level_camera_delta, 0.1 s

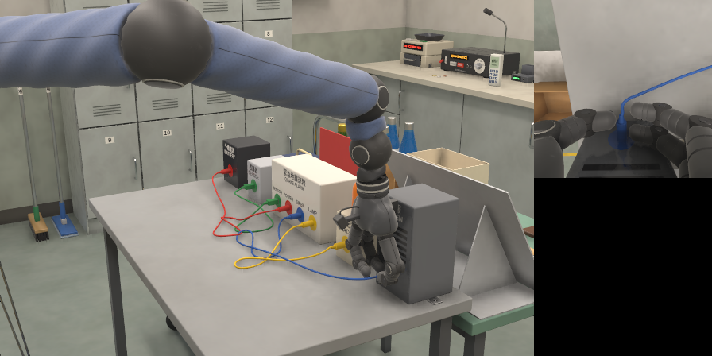R 206 576 1167, 9 100 4, -37 -1 93, 16, tips 0 -20 159, 15 18 160, -15 19 160. Camera 620, -1 30 95, 100 2 0

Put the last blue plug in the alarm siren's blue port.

R500501500500500500506t500497499i500503500m500502500
